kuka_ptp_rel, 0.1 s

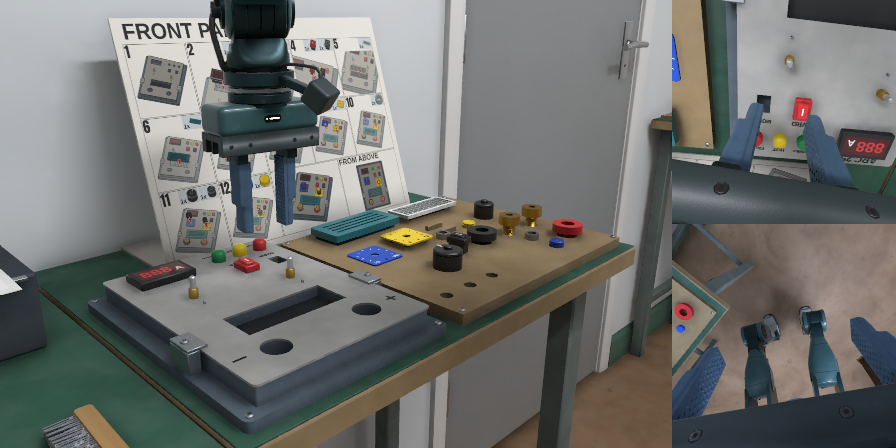R joints 113 26 -91 99 -68 95 -105, 412 -63 270, 0 0 -100, 0 -100 0, 110. L joints 1 114 -35 99 113 -56 21, 313 563 75, 0 0 -100, -45 89 0, 37. Torso joints 366. Base. Camera -338 581 269, 94 -14 -30, -15 -99 -1

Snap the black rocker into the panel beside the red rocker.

L: PTP_REL {A1 -0.02, A2 0.37, A3 1.37, A4 2.26, A5 -1.13, A6 -0.46, A7 -0.87}
